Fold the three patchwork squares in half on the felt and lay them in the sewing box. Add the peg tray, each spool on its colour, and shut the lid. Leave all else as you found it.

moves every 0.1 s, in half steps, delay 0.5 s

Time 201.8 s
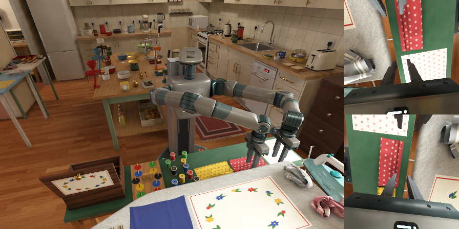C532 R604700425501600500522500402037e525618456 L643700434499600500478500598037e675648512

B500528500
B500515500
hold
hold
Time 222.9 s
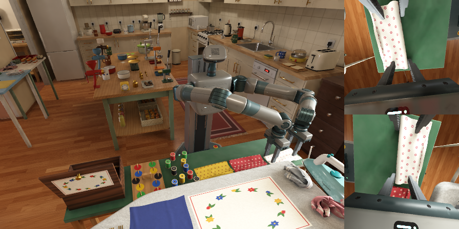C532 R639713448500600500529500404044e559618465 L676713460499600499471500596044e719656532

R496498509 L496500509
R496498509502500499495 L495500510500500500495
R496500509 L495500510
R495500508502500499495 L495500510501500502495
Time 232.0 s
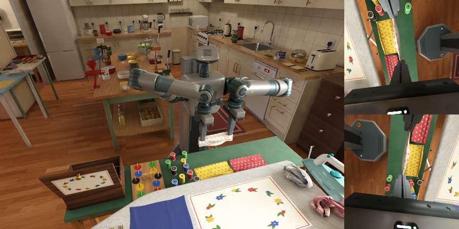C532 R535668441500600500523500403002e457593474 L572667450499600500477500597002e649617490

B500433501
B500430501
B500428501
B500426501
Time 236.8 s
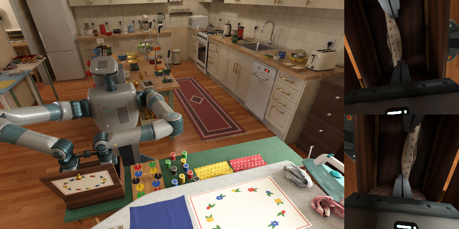C532 R381707399501600500524500403002e302611416 L419707408499600499477501597002e498639440

R497498521500500500525 L497498521500500500527
R498498520 L497498518
R497498518500500500506 L496498517500500500506
R500498514 L497498514
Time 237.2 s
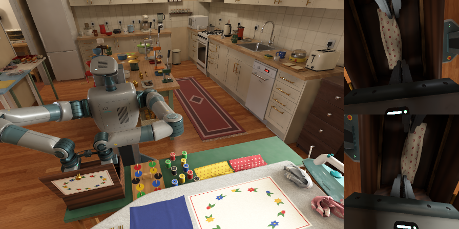C532 R381709403501600500524500403008e301612416 L418709412499600499477500597006e498640440

R499496510 L500496512500500500500
R500486507 L501486509
R500472504 L502472506
R500452504e497476514 L500452504
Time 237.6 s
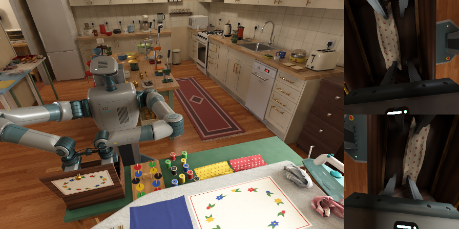C532 R380709406501600500524500403041e300612416 L417709414499600499477500597041e499640441

R502438503 L501440502
R501438502 L501440502
R501448502 L501448502
R501468502 L502468503
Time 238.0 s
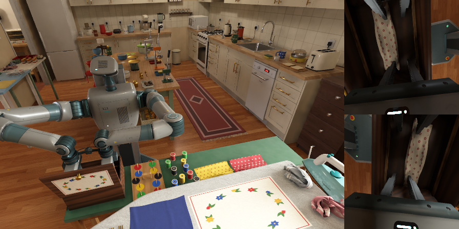C532 R380708407500600500524500403040e300612416 L417708416499600500477500597040e499640441

R501482502 L501482502
hold
hold
hold
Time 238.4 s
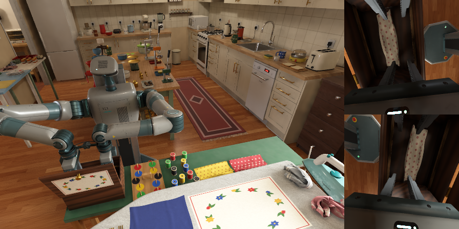C532 R380699407500600500524500403040e299608419 L417700416499600499476500597040e499635441

R501508497500500500493 L502508499500500500493
R501520490500500500486 L502520492500500500486
R499532484 L501532487
R499538484 L501538487e497520495
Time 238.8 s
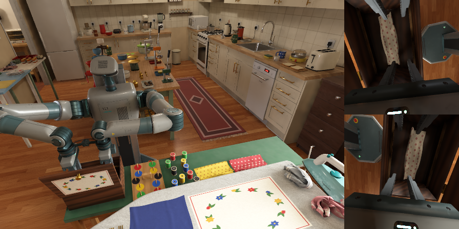C532 R380697407500600500524500403040e298606420 L417697416499600500477500597040e498633442

R500538488 L502536492
R501532494 L501532497
R502526499 L500526500
R501518502498500501497 L501520502500500500497
R501512502
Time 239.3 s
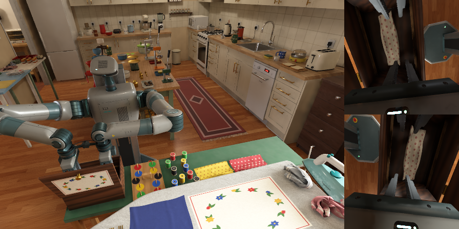C532 R380699406500600500524500403026e299608419 L417699415499600500477500597026e498635441

R501504502
hold
R502498503500500500496 L501500502498500501493
hold
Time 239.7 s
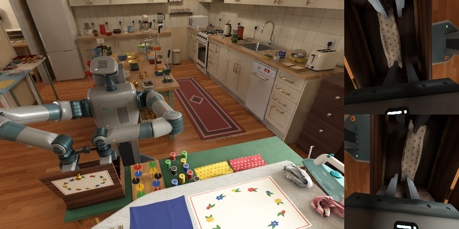C532 R379705404500600500524500403026e299611417 L417705413499600500477500597026e498638441

hold
R501498502
R501498502499500498493 L502498503500500500493
hold
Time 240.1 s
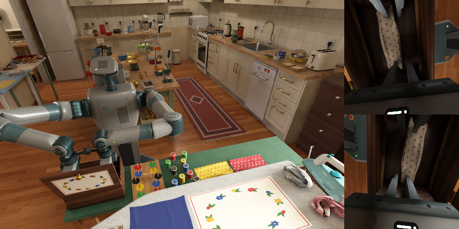C532 R379707404500600500524500403023e300612417 L417707413499600500477500597026e498639441

hold
hold
R501498502500500500495 L501498502500500500495
Re507494500
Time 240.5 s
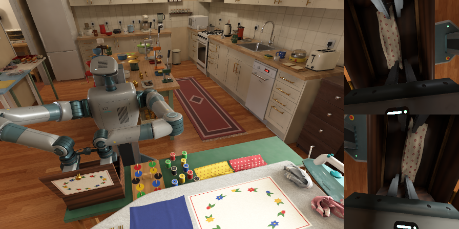C532 R380707404500600500524500403019e300612416 L417707413499600499477500597019e498639441

R499498503500500500495 L499498503500500500495
hold
hold
R501498502 L501498502
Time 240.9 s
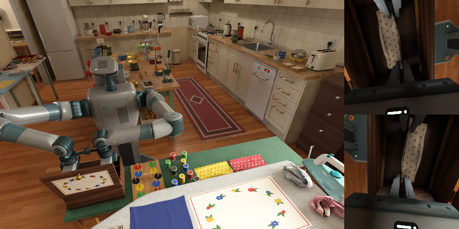C532 R380707404501600500524500403012e299612417 L417707413499600499477500597012e498639441

hold
hold
R501496502
R501490502 L503492501
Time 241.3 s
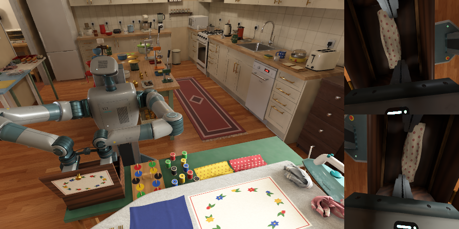C532 R379707404501600500524500403002e299611417 L417707413499600500477500597002e498639441

R502482499 L502484499
R504470495 L504470495
R504460491 L505460492
R505452490 L505450490
R504446488 L506444487
R506440487 L506440487
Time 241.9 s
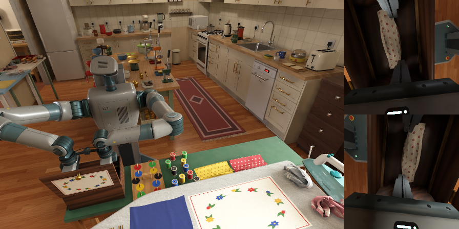C532 R379707404501600500524500403002e300611417 L417707413499600500477500597002e498639441

R506434487 L506434487
R506426487e510470512 L506426487
R506418487 L506420487
R506418487 L506418487
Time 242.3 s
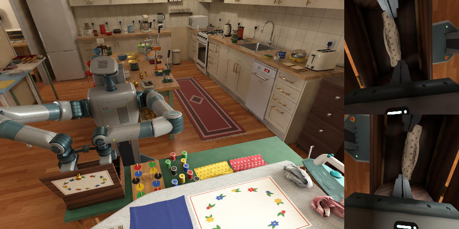C532 R380701402501600500524500403002e299609418 L418701412499600500477500597002e498636441

R504422488 L507422489e489454509
R504436491 L506436491
R503452493 L503452493
R503472498 L503472498
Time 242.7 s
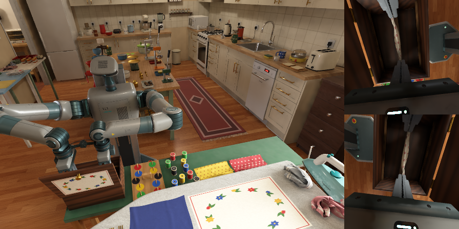C532 R381691400501600500524500403002e299605420 L418691409499600500477500597002e497630442

L502486499
hold
hold
hold
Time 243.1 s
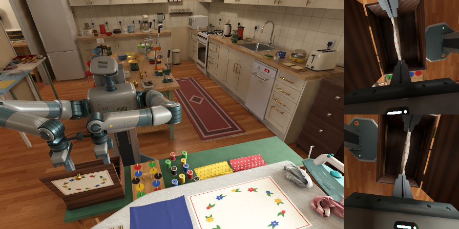C532 R381679397501600500524500403002e300601423 L419679407499600500477500597002e496623443

R498500515 L496502517
R492506531 L493506533
R486510556e481496512 L488512555
R481514574e476494518 L482514573
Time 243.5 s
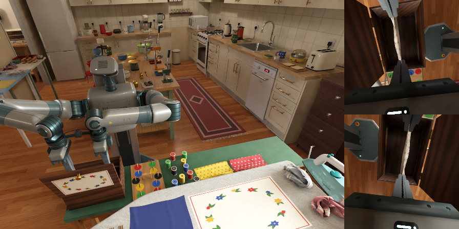C532 R381676397501600500524500403002e300599423 L419675406499600500477500597002e495621444

R479514582 L480516581
R480514581 L482514580
R483508570 L485510569
R486504561 L486504561
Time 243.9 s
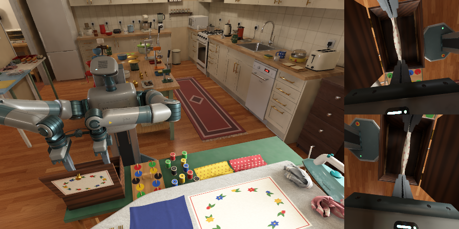C532 R381676398501600500524500403002e299599424 L419676408499600500477500597002e495621444

R490500551 L488502552
R491500546 L490500547
R493498538 L492498536
R495500529 L496498527
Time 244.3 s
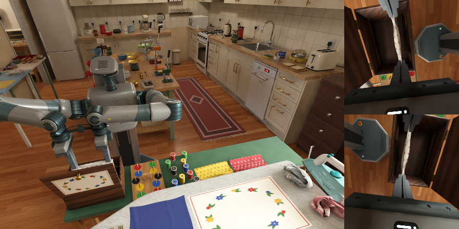C532 R377678410501600499524499403002e294599427 L416678420499600499477501597002e497621444

R497502518501500502500e502496503 L498502515
R500508507e504498500 L501508509
R501512502 L502512503
R502514499 L503514501
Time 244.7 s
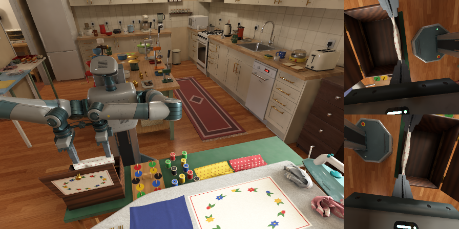C532 R375679419501600500524499403002e291598429 L413679428499600499477500597002e497620444

R503514501 L502514499
R501512502 L500512500
hold
R501502502
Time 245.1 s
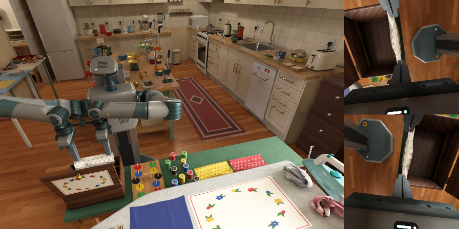C532 R374680422500600500524500403002e291598430 L412680432499600500477500597002e497620444

L502500503
hold
hold
hold
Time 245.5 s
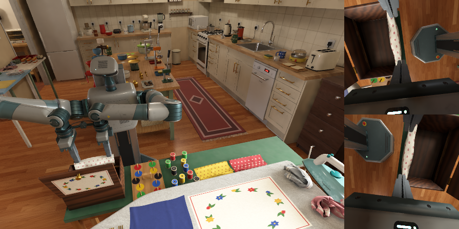C532 R375682422500600500524500403002e291599429 L413682431499600500477500597002e497622444

hold
R500498507 L500498507
R499500513 L499500513
R498500520 L496500519
R496502524 L496502524
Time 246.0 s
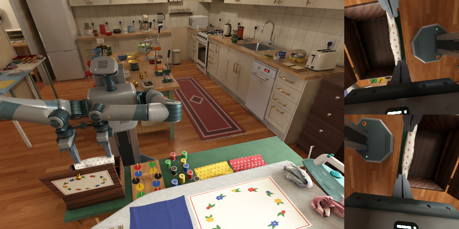C532 R374683422500600500524500403002e291599429 L413683431499600500477500597002e497622444

R497504525 L497504525e498494501
R496506524 L496508524
R498508520 L498508520
R498508515 L498508515
L499506510
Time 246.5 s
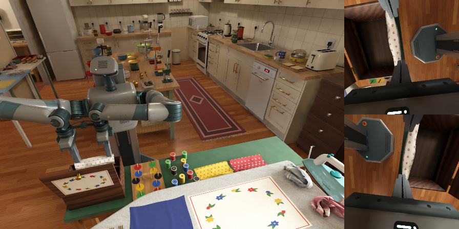C532 R374683424500600500524500403002e291599429 L412683433499600500477500597002e497622444

R500502507
hold
hold
hold
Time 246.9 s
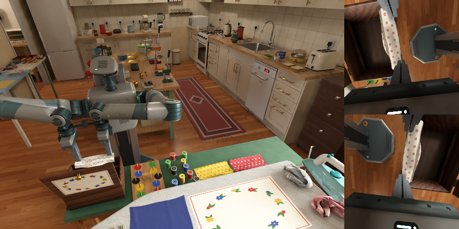C532 R373684427500600500524500403002e290599430 L411684436499600499477500597002e496621444

R503498498 L503498498
R503498493 L503498493
R504500488 L506500487
R505500482 L506500484
R505498482 L506498484
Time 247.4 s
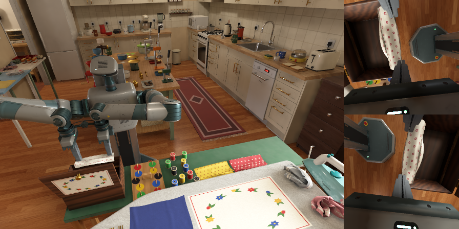C532 R373685428500600500524500403002e290599430 L411685437499600500477500597002e496621444

R505496485 L505496485
R504494488 L504494488
R505492485497500499500 L506492487
R505492485e506494501 L505492485
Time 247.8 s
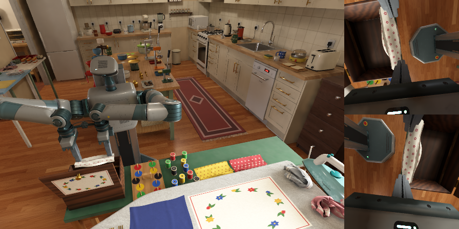C532 R374685426500600500524500403002e290599429 L412685435499600500477500597002e496622444

R506494484 L505494485
R505494485 L505496485
R505496485 L505496485
R505496485 L505498485
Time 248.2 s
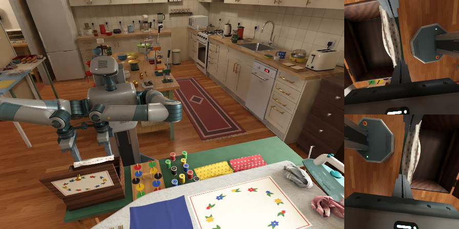C532 R374685424500600501524501403002e291600429 L412685433499600500477500597002e497623444

R505498485 L505498485
hold
hold
R503498498
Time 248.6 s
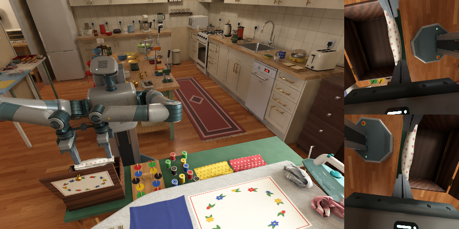C532 R375684421500600500524500403002e292599429 L413684430499600500477500597002e497622444

hold
hold
hold
hold
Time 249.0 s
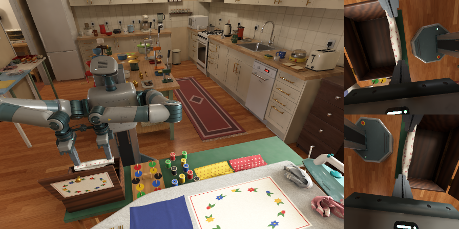C532 R375684419500600500524500403002e292600428 L413684428499600500477500597002e497623444

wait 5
R503494501 L503494501
R501490502 L501490502
R501486502 L501488502
R502486503 L501488502
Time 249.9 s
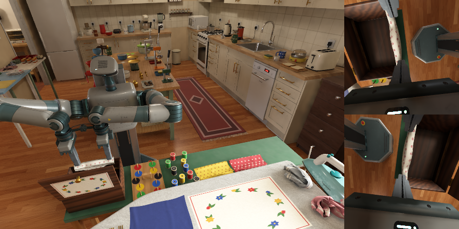C532 R375684419500600500524500403002e292600428 L413684428499600500477500597002e497623444

L502490503
hold
hold
hold
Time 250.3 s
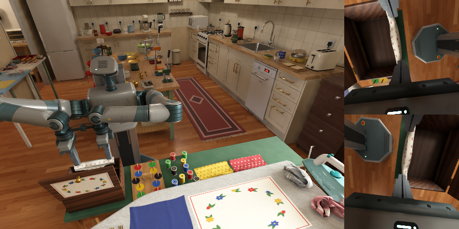C532 R375683419500600500524500403002e292600428 L413683428499600500477500597002e497623444

hold
R502490499 L500490500
R501480494 L501482494
R502474489 L502476489
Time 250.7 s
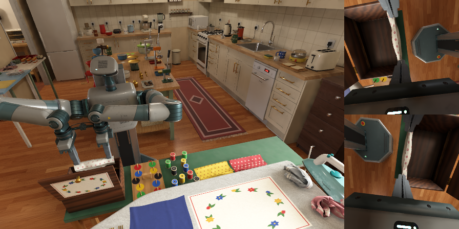C532 R375682419500600500524500403002e292599428 L413682428499600500477500597002e497622444

R502474485 L504476483
R507486477 L507488477
R510502470 L510502470
R510518467e517508482 L510518467
R510532470e518512479 L511532469
R508548479e515518479 L506548480
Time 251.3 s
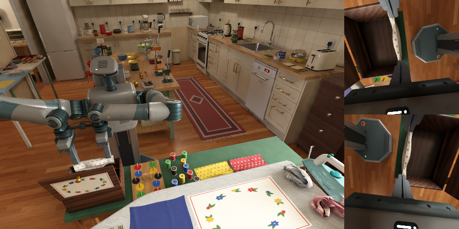C532 R375680418500600500524500403002e292599429 L414680427499600500477500597002e497621444

R505560490 L504560491
R503570498 L501568497
R503570501 L502572499
R503562498 L503564498e502538492
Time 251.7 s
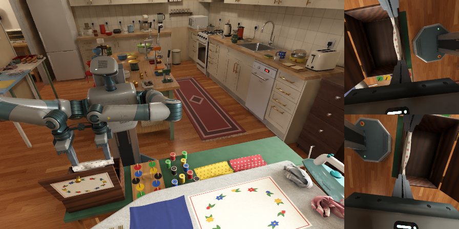C532 R377680413500600500524500403002e293599427 L415680422499600500477500597002e497622444

R503550493497500499500 L503552493497500499500e504528495
R504540491 L504540491
R505534485494500499500 L505534485494500499500
R506532480492500498500 L506530480492500498500
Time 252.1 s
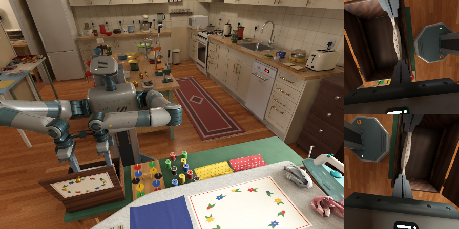C532 R377689410500600500524500403002e295602424 L415689419499600500477500597002e497628443

R507530474489500498500e510510489 L507530474487500499500
R510528470483500496500 L508528469485500498500
R510526467481500496500 L510526467481500496500
R509522466480500494500 L509522466481500496500
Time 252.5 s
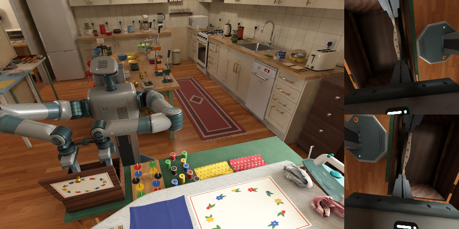C532 R378698409500600499524499403002e296607421 L416698418499600499477501597002e498633441

R509518466481500496500 L507518467481500496500
R508512469482500495500 L507512470483500496500
R509508473486500497510e501518490 L509510473486500497510
R508504479492500498507e499518491 L508504479490500499507
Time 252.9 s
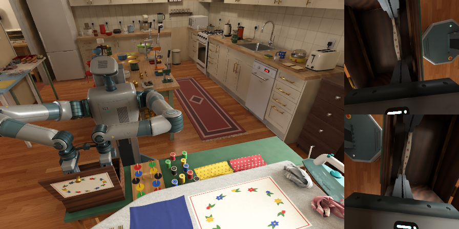C532 R379704405502600494524494403002e298609419 L416704414501600494477506597002e498635441

R506500484494500499516 L505500482494500499507
R503498486 L504498488
R504496491498500501506 L504498488499500498517
R504496491 L505496490
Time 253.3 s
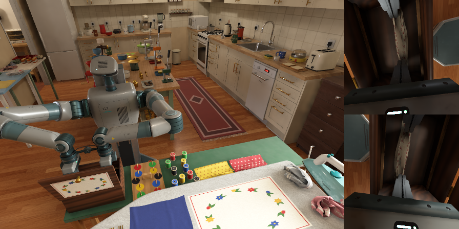C532 R380707399504599484524483404002e298610418 L418707408503599484477517596002e498636441

R505496490 L505496490
R506498484 L506498487
R507498481 L507500481
R507500477 L507500477
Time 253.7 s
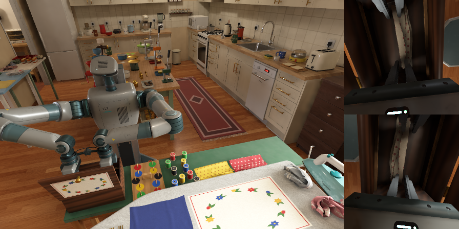C532 R381708396506598480524479405019e298613417 L419708405504598480477521595019e498636441

R507500477 L507500474
R505500478 L505500478
R505498485 L505498485
R504486495502500499500 L502486496501500502500
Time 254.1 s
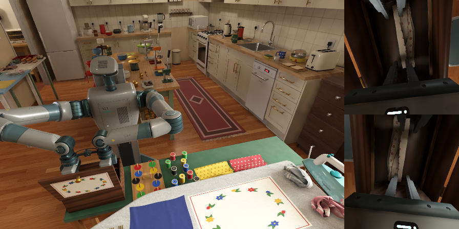C532 R382708393505598480524479405026e299613417 L419708403505598479477521595026e497636441

R500470507504500500500 L500470507504500502500
R497450518506500501500 L498450520507500503500
R496436527508500502500e496468517 L497438528508500502500e500464507
R496438527508500502500 L497438528508500502500
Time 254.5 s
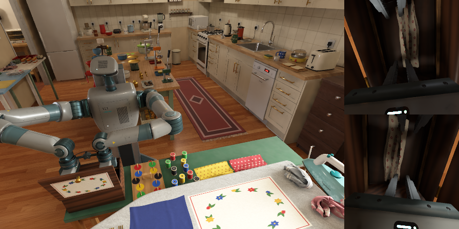C532 R383708390505598480524479405026e300613416 L420708398504598480477521595026e497637440

R496446524508500502500 L498446523508500502500
R498466515 L498466515
L500482507
hold
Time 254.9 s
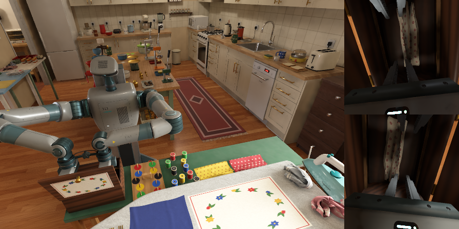C532 R383705389505598482524481405026e299612417 L420705398504598481477519595026e497636441

hold
hold
R499502513504500502497 L499502513503500501500
R496510524508500502493 L496510524508500502495
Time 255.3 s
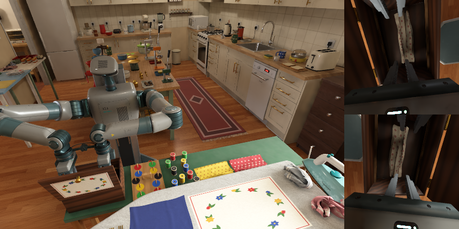C532 R382696393504599486524485404026e298608419 L419696402502599486477514596026e497630442

R491520539514500503500 L492520540514500503500
R488528548518500505497 L489528550518500505497
R488532548518500505500 L487534551518500505500
R491536541515500505500 L490536544515500505500
